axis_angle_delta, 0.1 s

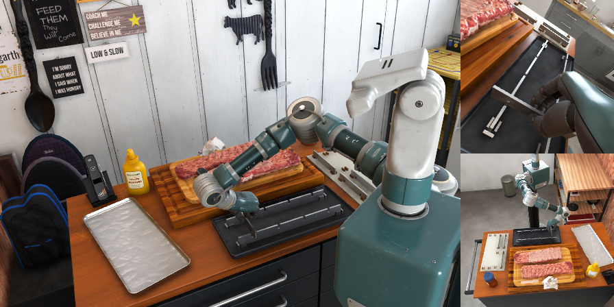R 540 -132 63, 13 -16 -98, -39 -91 10, 0, tips 15 38 124, 23 54 125, 6 53 125, -10 43 56, -22 42 51. Base. Camera -113 578 826, 61 -63 -48, -74 -67 -8

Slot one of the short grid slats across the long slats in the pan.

position: 0.0 -0.2 -1.0; rotation: -0.11 0.99 -0.01 0.2; gripper: 0.0; thumb: 0.0 1.5 -0.5; index: -0.1 -0.7 -0.3; middle: -0.1 -0.9 -0.5; ring: 0.0 0.0 0.0; little: 0.0 0.0 0.0
base: 0.0 0.0 0.0
